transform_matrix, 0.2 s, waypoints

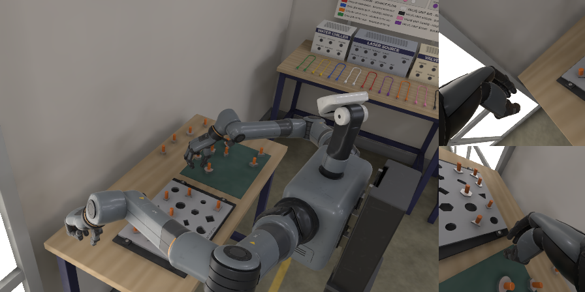R 562 -105 84, 1 2 -100, 72 69 2, 22, tips 17 28 124, 25 66 125, 6 66 125, -13 40 66. L 522 456 187, 0 0 -100, -100 0 0, 23, tips 17 -27 124, 25 -66 125, 6 -66 124, -13 -40 66. Base. Camera -109 901 1043, 41 -71 -58, -82 -56 10
right matrix: -0.694 0.720 0.011 0.562 0.720 0.694 0.016 -0.105 0.005 0.019 -1.000 0.084; gripper: 0.022; thumb: 0.017 0.028 0.124; index: 0.025 0.066 0.125; middle: 0.006 0.066 0.125; ring: -0.013 0.040 0.066
left matrix: 0.000 -1.000 0.000 0.522 -1.000 0.000 0.003 0.456 -0.003 0.000 -1.000 0.187; gripper: 0.023; thumb: 0.017 -0.027 0.124; index: 0.025 -0.066 0.125; middle: 0.006 -0.066 0.124; ring: -0.013 -0.040 0.066
base: 0.000 0.000 0.000

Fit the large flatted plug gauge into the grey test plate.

right matrix: -0.694 0.720 0.005 0.560 0.720 0.694 0.000 -0.156 -0.004 0.003 -1.000 0.083; index: 0.026 0.066 0.125
left matrix: 0.001 -1.000 0.001 0.522 -1.000 -0.001 0.005 0.456 -0.005 -0.001 -1.000 0.187; ring: -0.013 -0.041 0.066
